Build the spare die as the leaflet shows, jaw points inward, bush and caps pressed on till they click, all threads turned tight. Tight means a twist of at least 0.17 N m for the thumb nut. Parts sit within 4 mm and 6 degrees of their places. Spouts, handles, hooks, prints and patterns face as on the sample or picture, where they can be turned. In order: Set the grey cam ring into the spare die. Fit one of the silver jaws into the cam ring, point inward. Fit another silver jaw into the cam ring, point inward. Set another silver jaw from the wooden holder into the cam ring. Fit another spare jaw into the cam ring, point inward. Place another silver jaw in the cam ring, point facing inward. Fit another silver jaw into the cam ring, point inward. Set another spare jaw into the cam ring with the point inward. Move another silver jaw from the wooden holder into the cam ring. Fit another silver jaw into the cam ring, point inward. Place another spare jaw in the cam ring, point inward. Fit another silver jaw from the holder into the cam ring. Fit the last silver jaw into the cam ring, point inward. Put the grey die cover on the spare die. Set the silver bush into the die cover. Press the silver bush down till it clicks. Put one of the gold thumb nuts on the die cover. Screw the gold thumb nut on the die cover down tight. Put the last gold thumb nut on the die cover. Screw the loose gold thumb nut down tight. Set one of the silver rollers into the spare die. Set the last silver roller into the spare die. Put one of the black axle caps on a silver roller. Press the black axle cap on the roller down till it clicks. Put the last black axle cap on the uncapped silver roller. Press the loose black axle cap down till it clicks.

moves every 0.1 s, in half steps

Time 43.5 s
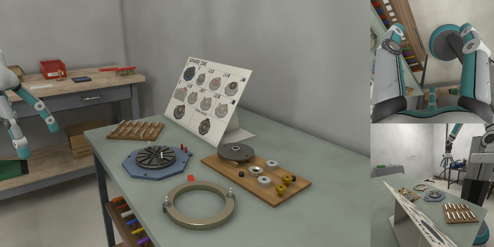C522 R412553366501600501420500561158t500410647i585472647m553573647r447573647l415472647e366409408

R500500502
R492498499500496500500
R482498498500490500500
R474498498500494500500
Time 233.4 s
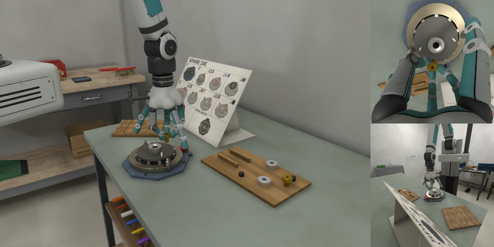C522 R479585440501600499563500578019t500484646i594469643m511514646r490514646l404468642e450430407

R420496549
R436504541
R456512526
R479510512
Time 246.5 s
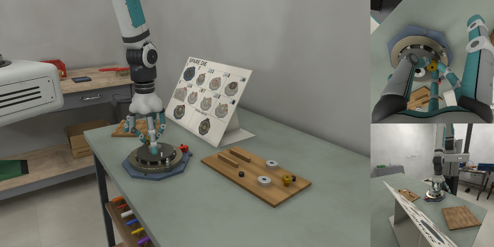C522 R467592449500600500586500552017t500484646i596469642m514509646r497517645l403468642e445435417

R502496498500536500500t501528480i493502504m478484483r504472483l500501500
R502496500500514500500t501528480i494502503m477485483r503471483l500501500
hold
Rt501529480m477486483r502470483
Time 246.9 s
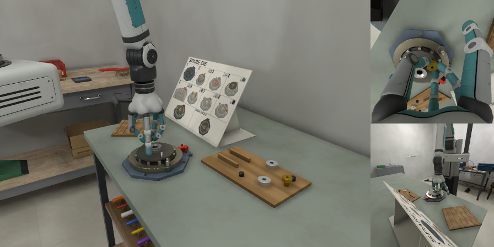C522 R467592449500600499591500542017t500484646i590471645m514509646r497517645l404469642e445435417

R502496498502502500500t502529480m476486483l502500501
R502496498502512500500t502528480
R502496498500522500500t502528479m476487483r501469482
R502496498500528500500t502529479
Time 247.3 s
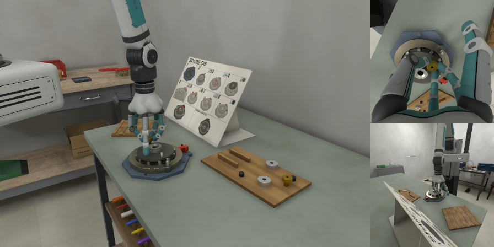C522 R467592449500600499594500533017t500484646i589471645m513510645r497517645l406469643e445435417

R500496498502526498500t502529479r500468482l501500500
R502496498502516498500t503529479
R502496498500508500500t503528479m476488483r500467481l501500500
Rt503529479m476488484r499467481l503501501
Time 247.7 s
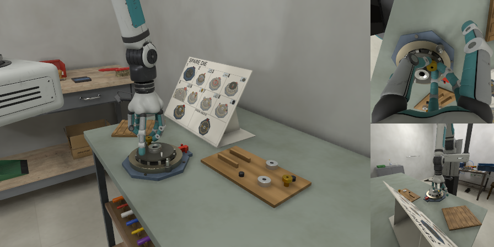C522 R467592449500600499597500524017t500484646i589471645m513510645r496516646l407470643e445435417

Rt503529479
Rt502523485m484488488r501474485
Rt501508496m494497497r502492497l499500500
Rt500499500m500501500r501500500l498499499
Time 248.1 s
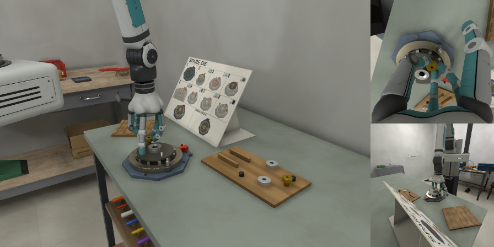C522 R467591449500600499597500524018t500483646i589471645m514510646r496517646l409470644e445435417

Rm500501500r499500500l498499499
Rr499500500
Rt500500499m499501499r498500499
Rt500498499m501503499r497502499
Rt500495499i508498496m502507500r493504500l493498496
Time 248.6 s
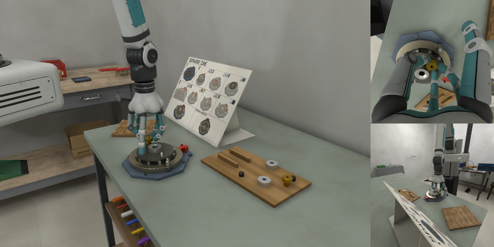C522 R467591449500600500597500523023t500480646i589471645m515512645r495519645l407470643e445434417

Rt500495500i515495491m501507501r492503501l488496492
Ri516495491m500506501r493501501l487496492
R498496496t500499501i515495490m499503501r496499501l488496491
R500482496i510497492m499502501l491497492
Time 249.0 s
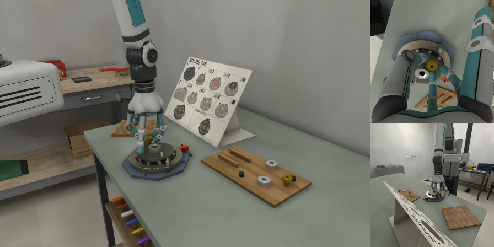C522 R467591449500600500597500523032t500475647i607465634m515519646r487520647l392465634e445434417

R506468495i506498494r499499500
R530468482500496500500l495499495
R559476467500492500500
R592486454500478500500i506498494
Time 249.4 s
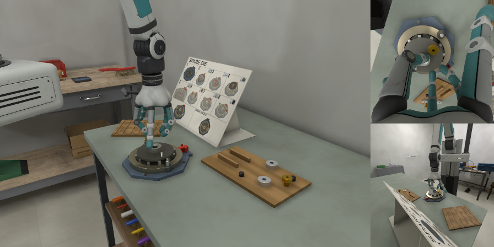C522 R476585444500600500596500528032t500476647i608465634m514519647r486519646l392465634e446431411

R611494443500460500500l495498495
R617500440500446500500
R617498440500436500500i504499496
R619498440500432498500l498499498
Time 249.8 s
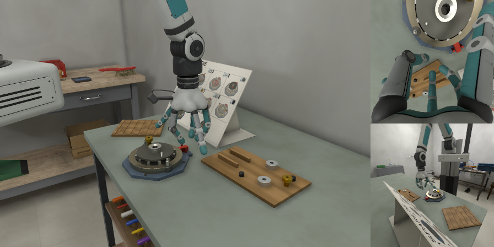C522 R502585431500600500576500565032t500476647i610464632m514519647r486519646l391465633e459433402

R619498440500432498500i504499496
R617500440498432498500
R617500440498432498500i504499496
R617498440500432500500
